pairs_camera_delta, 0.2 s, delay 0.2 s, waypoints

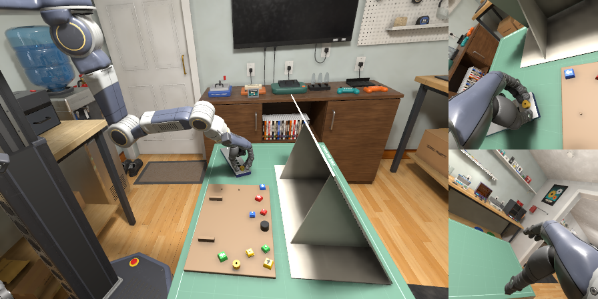R -210 154 208, 61 79 8, 62 -41 -67, 96, tips 15 -12 123, 21 106 124, 4 106 125, -13 107 122, -28 104 102. L 60 60 771, 7 87 49, -91 26 -33, 20, tips 15 -30 124, 24 -64 126, 6 -64 126, -10 -41 66, -21 -39 59. Base. Camera 471, -7 -87 -49

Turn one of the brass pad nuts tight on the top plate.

R: position x=+0 y=-1 z=+1 thumb thumb_x=+0 thumb_y=+0 thumb_z=+0 index index_x=+0 index_y=+0 index_z=+0 middle middle_x=+0 middle_y=+0 middle_z=+0 ring ring_x=+0 ring_y=+0 ring_z=+0 | L: position x=+1 y=+1 z=-1 rotation rx=-3.2 ry=-43.8 rz=-24.7 grip=+1 thumb thumb_x=+0 thumb_y=+0 thumb_z=+0 index index_x=+0 index_y=+0 index_z=+0 middle middle_x=+0 middle_y=+1 middle_z=+0 ring ring_x=+0 ring_y=+0 ring_z=-1 little little_x=+0 little_y=+0 little_z=+0 | base forward=+0 left=+0 turn_left=+0.0
